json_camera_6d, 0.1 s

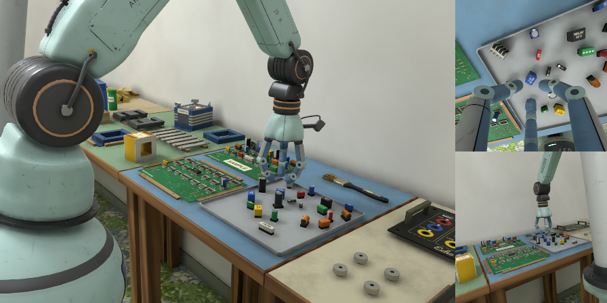R 124 54 952, -4 95 31, -18 30 -94, 29, tips 0 -23 146, 20 11 147, -20 11 146. Base. Camera 411, 3 -95 -31
{"arm": {"position": [0.124, 0.054, 0.952], "rotation": [0.982, 0.096, -0.162, -0.184, 0.298, -0.937], "gripper": 0.029, "thumb": [0.000, -0.023, 0.146], "index": [0.020, 0.011, 0.147], "middle": [-0.020, 0.011, 0.146]}, "base": [0.000, 0.000, 0.000]}

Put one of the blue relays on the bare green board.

{"arm": {"position": [0.126, 0.060, 0.952], "rotation": [0.978, 0.096, -0.184, -0.205, 0.297, -0.933], "gripper": 0.029, "thumb": [0.000, -0.023, 0.147], "index": [0.019, 0.011, 0.147], "middle": [-0.020, 0.012, 0.146]}, "base": [0.000, 0.000, 0.000]}
